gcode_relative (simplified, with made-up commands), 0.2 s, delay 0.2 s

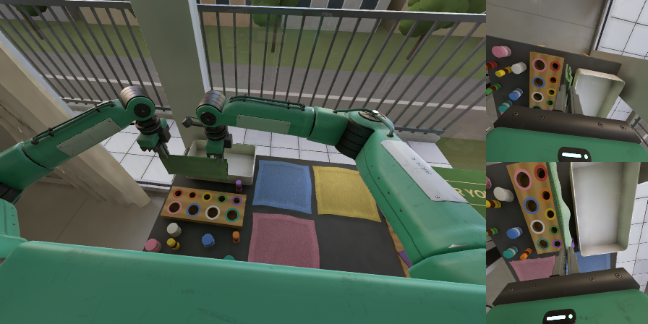R 514 121 232, 0 0 -100, 100 -3 0, 4. L 520 325 230, -1 -1 -100, 100 -3 -1, 6. Base. Head 5 52. Camera 130 9 722, 61 5 -79, 9 -100 0

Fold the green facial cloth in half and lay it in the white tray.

T1 G91 G1 X12.6 Y-4.0 Z-0.1 A0.0 B-1.0 C-0.1 S2.2
T2 G91 G1 X12.7 Y-4.3 Z-0.1 A-0.1 B-1.0 C0.0 S7.4
